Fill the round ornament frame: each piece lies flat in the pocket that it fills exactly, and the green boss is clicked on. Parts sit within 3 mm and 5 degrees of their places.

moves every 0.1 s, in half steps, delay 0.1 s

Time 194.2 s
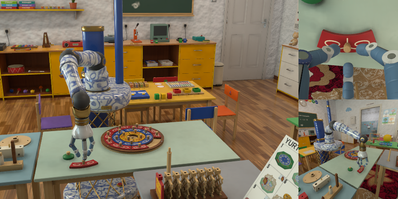C518 R430671576500600500598501481025t500480646i517510647m482510646e405581643

R501530493499500498500t500505500i495497500m504498500
R501526493t500505500i495497500m504498500
R503520494t500505500i495497500m504498500
R503514494t500505500i495497499m504497500
Rt500505500i495497499m504497500
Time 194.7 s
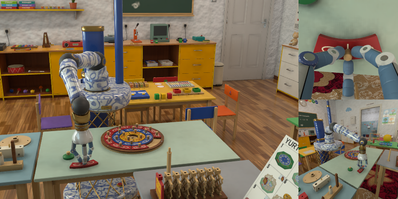C518 R430676576500600500598500481012t500486647i511507647m487508647e405584643

Rt500499500i499500500m502499500
R502504492t500504497i494496496m506497496
Rt500509494i488493492m512493492
Rt500514493i484491489m516491490
Rt500512494i485491491
R503490494
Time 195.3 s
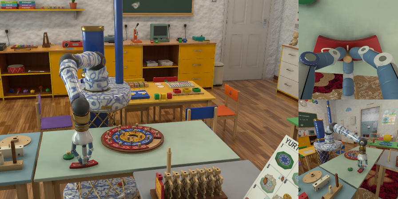C518 R430676576500600500598500481008t500488646i509505646m489507646e405585643

R504474495
R513460502501496502500
R527452512501492502500
R552456528500486500500
R574468546500480500500e490422526
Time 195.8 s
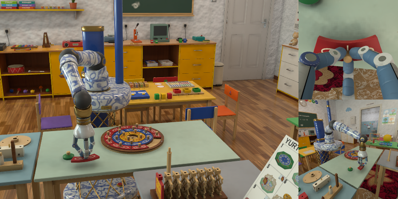C518 R434666579500600500599500485008t500488646i509505646m489507646e405575645

R593484560502476499500e499430523
R604498567502474499500e512438521
R612502572502470499500e521444518
R609502572502470499500e529450516
R609502572502472499500e535456513
